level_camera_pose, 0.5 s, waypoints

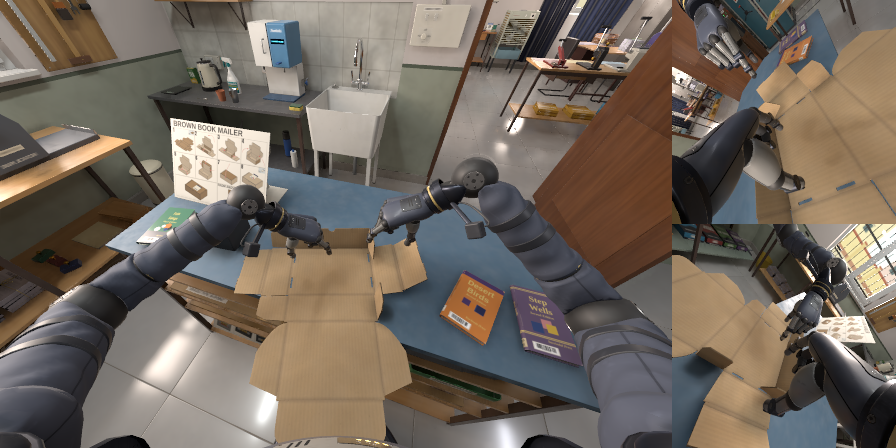R 127 417 352, -9 99 12, -100 -9 0, 54, tips 16 -1 124, 15 93 126, 6 43 74, -10 40 66, -21 39 59. L -68 488 366, 7 99 11, -100 7 -5, 57, tips 16 2 124, 15 -95 125, 6 -44 74, -9 -41 66, -21 -39 59. Base. Head 0 46. Camera 589, 0 72 70, 100 0 0
R532604338491599512400491500054t500500500i500500500m500500500r500500500l500500500 L483622342507599511400507495057t500500500i500500500m500500500r500500500l500500500 B500500500 E500500

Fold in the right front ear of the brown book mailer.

R515612334500599514400500499056t499499500i500502500m499500500l501500500 L473621373526596505405526484057t499500500i500499500
